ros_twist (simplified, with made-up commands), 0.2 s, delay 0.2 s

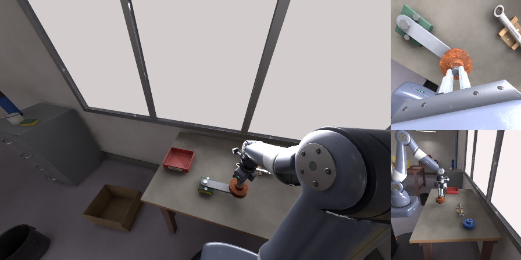R 403 55 119, -1 -1 -100, 82 -57 0, 16. Base. Camera 23 177 706, 75 21 -62, 27 -96 0

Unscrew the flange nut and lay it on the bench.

twist: {linear: {x: -0.002, y: 0.003, z: 0.001}, angular: {x: -0.01, y: -0.01, z: 2.04}}
gripper: {position: 0.000}
cmd_vel: {linear: {x: 0.000, y: 0.000}, angular: {z: 0.00}}
